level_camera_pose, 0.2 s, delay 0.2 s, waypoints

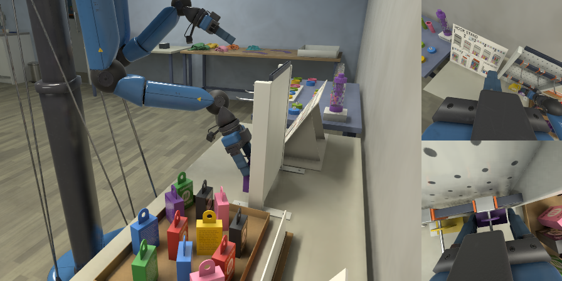R 123 450 887, 46 86 -20, -40 0 -92, 69. L 76 103 1243, 83 54 -14, -13 -7 -99, 0. Base. Camera 1301, 0 38 93, 100 0 0
R531612472546586480460500408069 L519526561583554486487493401000 B500500500

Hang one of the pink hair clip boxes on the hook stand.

R529611472546587480461500408071 L519526561582555486488493401000
